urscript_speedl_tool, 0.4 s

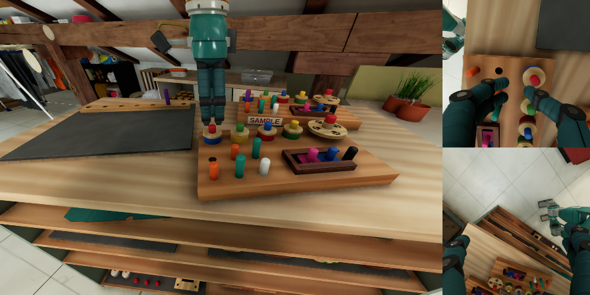R 386 -98 -123, 0 100 0, -85 0 -53, 126, tips 0 -75 146, 12 74 147, -12 74 147. L -19 122 282, 0 100 -3, -11 3 99, 20, tips 0 19 145, 12 -18 147, -12 -19 146. Base. Head 46 36. Camera 238, 0 59 81, 100 0 0

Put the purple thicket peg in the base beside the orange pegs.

speedl(in_tool([0.000, 0.000, 0.000, 0.00, 0.00, 0.00]), a=5) # right
rq_move(0) # right
set_thumb([0.000, 0.000, 0.000]) # right
set_index([0.000, 0.000, 0.000]) # right
set_middle([0.000, 0.000, 0.000]) # right
speedl(in_tool([0.102, 0.214, -0.012, -0.01, 0.00, 0.00]), a=5) # left
rq_move(214) # left
set_thumb([0.000, 0.000, 0.000]) # left
set_index([0.000, 0.000, 0.000]) # left
set_middle([0.000, 0.000, 0.000]) # left
set_base([0.000, 0.000, 0.000])
set_head([0.00, 0.00])
